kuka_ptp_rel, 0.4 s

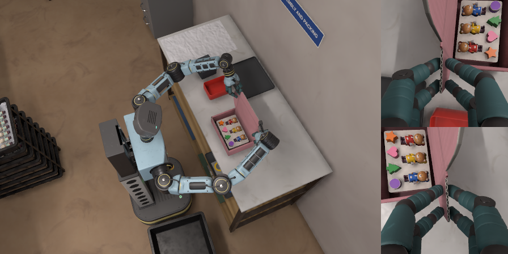R joints 94 28 -65 54 -80 92 -147, 625 -140 985, 14 49 -86, 99 -9 11, 0, tips 19 -8 132, 19 8 132, -19 9 132, -19 -8 132. L joints 92 34 -65 65 -80 90 -139, 608 149 985, 17 -48 -86, -98 -15 -11, 1, tips 18 8 131, 19 -9 132, -19 -9 132, -19 8 132. Torso joints 543. Base. Camera 90 -712 2519, 12 44 -89, 95 -32 -3

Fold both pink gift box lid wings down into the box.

R: PTP_REL {A1 -1.14, A2 8.93, A3 -2.42, A4 17.78, A5 -1.97, A6 -8.32, A7 16.06}
R: GRIP(0.0)
R: SET_thumb({thumb_x 0.0, thumb_y 6.3, thumb_z -3.9})
R: SET_index({index_x 0.0, index_y -12.1, index_z -8.1})
R: SET_middle({middle_x 0.0, middle_y -11.7, middle_z -7.0})
R: SET_ring({ring_x 0.0, ring_y 12.3, ring_z -7.1})
L: PTP_REL {A1 0.18, A2 8.37, A3 -3.36, A4 17.93, A5 -4.77, A6 -8.90, A7 20.42}
L: GRIP(0.0)
L: SET_thumb({thumb_x 0.0, thumb_y -5.6, thumb_z -4.1})
L: SET_index({index_x 0.0, index_y 11.3, index_z -6.8})
L: SET_middle({middle_x 0.0, middle_y 11.4, middle_z -6.8})
L: SET_ring({ring_x 0.0, ring_y -10.1, ring_z -6.6})
